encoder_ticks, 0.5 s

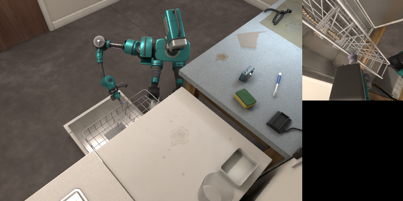R joints 119 104 -108 118 -43 24 -137, 428 -316 583, 55 54 -64, -75 -4 -66, 40. Torso joints 106. Camera 1295 -111 1870, -58 -1 -82, -5 100 3
3400,3230,822,3385,1563,2325,489,40,106

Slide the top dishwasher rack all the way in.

3376,2956,974,3288,1209,2314,981,40,106
